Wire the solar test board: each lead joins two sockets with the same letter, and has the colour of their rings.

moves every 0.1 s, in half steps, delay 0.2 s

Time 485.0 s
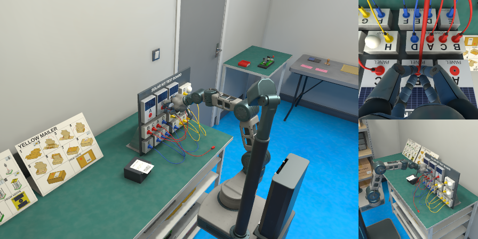C532 R494725642433557547426442465013t500484659i514500661m500516658r484500658e591679564

R485500515t500503498
R482500518t500504497
R479500519t500506496
R476500520t500508496
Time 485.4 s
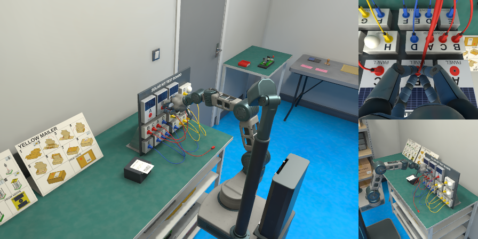C532 R493725643433557547426442465013t500484658i515500661m500516658r484500658e590679565

Rt500510496
Rt500511496
hold
hold
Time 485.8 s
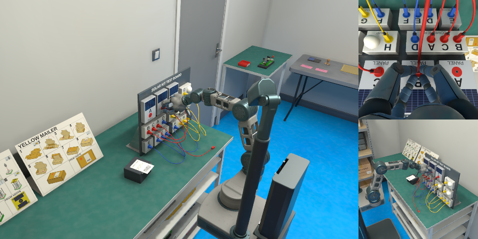C532 R493726644433558547426442466013t500485658i516500661m500516658r484500658e589679566

hold
R485492505
R491490501
R499492497
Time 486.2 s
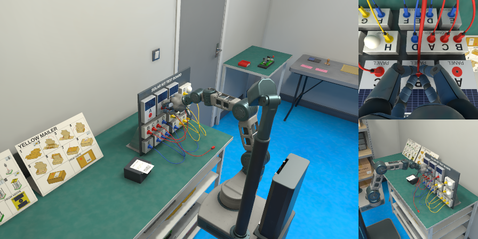C532 R493726644433558547426442466012t500485658i516500661m500516658r484500658e589679566

R505492493
R505494493t500501499
hold
Rt500502498
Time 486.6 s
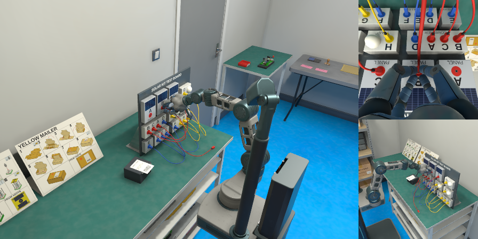C532 R494725643433557548426442465011t500486658i515500661m500516658r484500658e590679565

Rt500504497
Rt500507496i490500496
Rt500509495
Rt500497497i507500500m500508499r492500499
Rt500489497i508500500
Rt500490497i508500500m500508499r492500499
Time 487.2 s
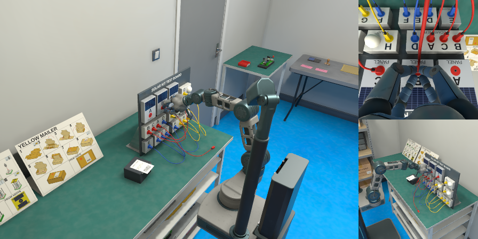C532 R494725643432556548427442465013t500484658i513500661m500516658r484500658e591679564

Rt500486501i508500500m500509501r490500501
Rt500494503i508500500m500507501r492500501
Rt500498502i508500499
Rt500502502r498500500
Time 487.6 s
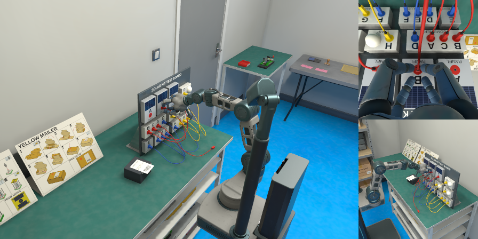C532 R494724643432556548427442465034t500473655i522500661m500526657r475500657e591678564

Rt500502501i502500498
Ri499500498
Ri499500498
hold
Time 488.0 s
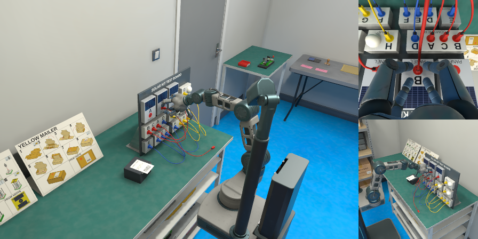C532 R494724643432556548427442465040t500471658i529500659m500530658r470500658e591678564

hold
R514490493499504497500
R528480484496508494500
R546468474492514492500
R559462468489520489500
R570466467486526486500
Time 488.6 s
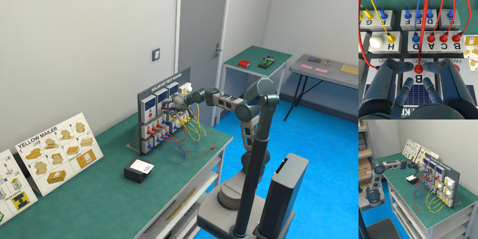C532 R497723641435558549425443468040t500471658i528500658m500530658r470500658e593677562

R574474468485528483500
R573490476485530485500
R570502484484532487500
R567514489484534487500
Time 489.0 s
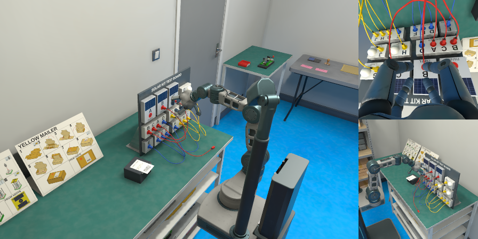C532 R511716635449567554416448486040t500471658i528500658m500530658r470500658e600674554

R562524491483534489500
R560534497485534489500
R560538501484534491500
R558542502482534492500
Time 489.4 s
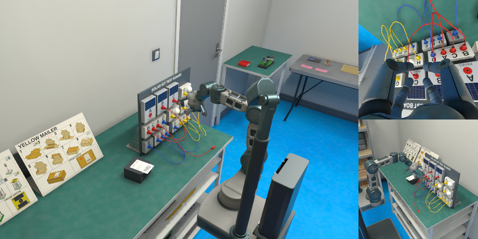C532 R526719632468577555412455512040t500471658i528500658m500530658r470500658e602674552

R557548504482534492500
R556552506483534493500
R557554509483532495500
R554554510480532496500
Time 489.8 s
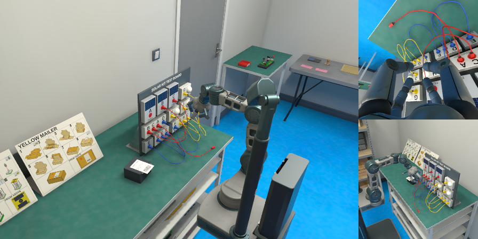C532 R539728632485585551416462539040t500472658i528500658m500530658r470500658e600674553

R552556511479532498500
R547556513481532499500
R545556512480530500500e488516528
R541554515478530501500e491520533
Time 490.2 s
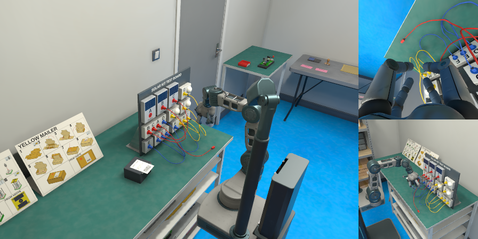C532 R551739634498592540427471562040t500472658i528500658m500530658r470500658e598675556

R539552516477530503500e490520539
R534550518478528506500e496520542
R531550519478528506500
R527552518478530506500
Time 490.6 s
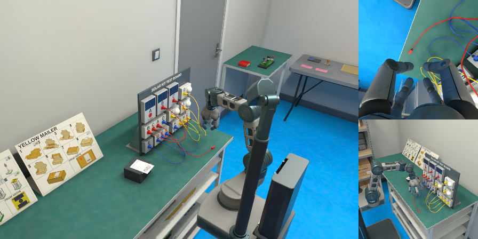C532 R560751637505597525443482580040t500472658i528500658m500530658r470500658e596678563

R523556518479530509500
R517564516483530510500
R514572512485532509500
R508576508491532507500
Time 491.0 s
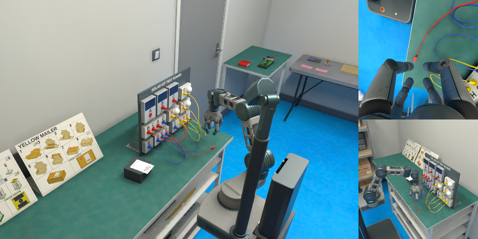C532 R565762640504600508463494593040t500472658i528500658m500530658r470500658e595683572

R503576503494528504500
R500562500497522503500
R500546500498516504500
R500526500499508502500
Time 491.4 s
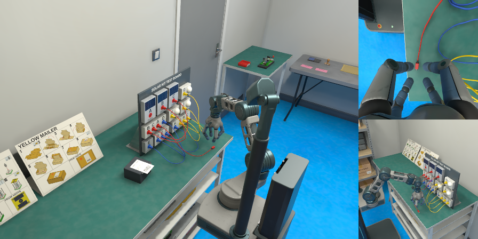C532 R567778642500600499485501599040t500472658i528500658m500530658r470500658e596689580

R500508500500504500500
hold
R500500500
hold
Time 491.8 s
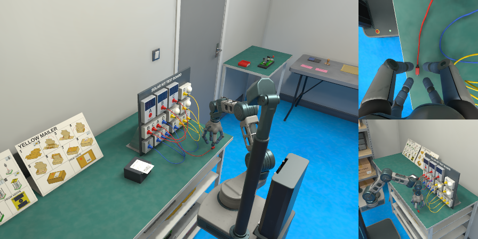C532 R567785642499600498493502600040t500472658i528500658m500530658r470500658e595691583

hold
R501524498500502500500
R503546497500506500500
R503552497e498522510
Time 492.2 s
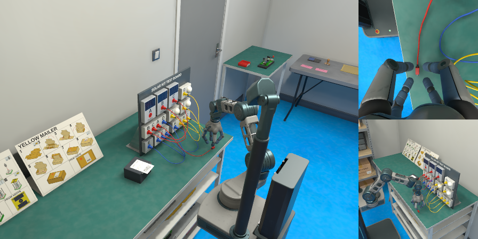C532 R567785642499600498493502600040t500472658i528500658m500530658r470500658e595691583

R500540500
R500528500
R500518500
hold
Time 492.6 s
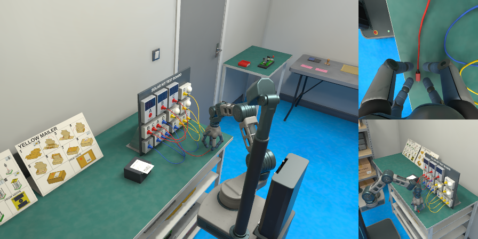C532 R568794641499600498495502600040t500472658i528500658m500530658r470500658e595694585

hold
hold
R498498499
hold
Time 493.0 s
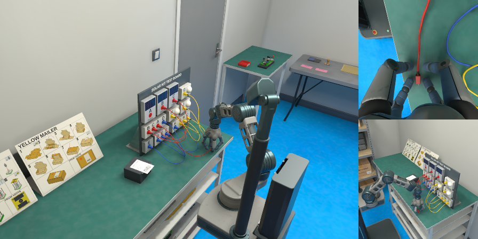C532 R568796641499600498495502600040t500472658i528500658m500530658r470500658e594695586

hold
hold
Rm500492501r509500500
Rr507500501
Rm500492501r507500501
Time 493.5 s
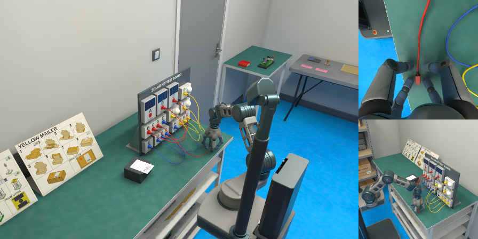C532 R568796641499600498495502600040t500472658i528500658m500530658r470500658e594695586

Rm500491499r509500500
Rr508500499
Rm500493499r508500499
Rm500490497r511500497
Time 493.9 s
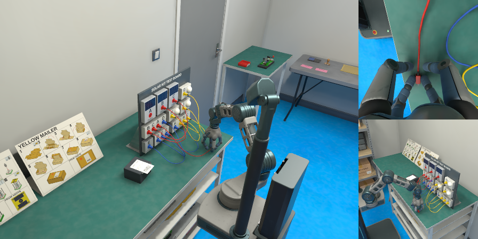C532 R568796641499600498495502600030t500472658i528500658m500520659r479500659e594695586

Rm500487495r514500495
R500500500m500485493r517500492
Rm500484492
hold
Rm500483492
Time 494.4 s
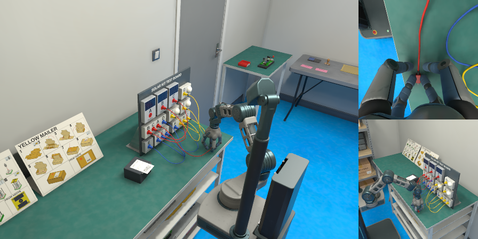C532 R568796641499600498495502600029t500472658i528500658m500519659r481500660e594695585

R500496500503498499500
R497478497507488494500
R494454493512478492500
R492432492513474490500
